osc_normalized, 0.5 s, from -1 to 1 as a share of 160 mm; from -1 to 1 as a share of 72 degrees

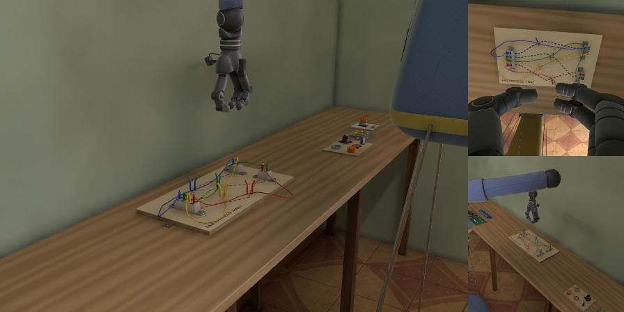R 720 -168 288, 0 0 -100, -1 -100 0, 28, tips 0 -26 159, 15 24 160, -15 25 160. Base. Camera -66 1033 604, 52 -80 -31, -84 -54 0

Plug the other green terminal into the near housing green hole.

done
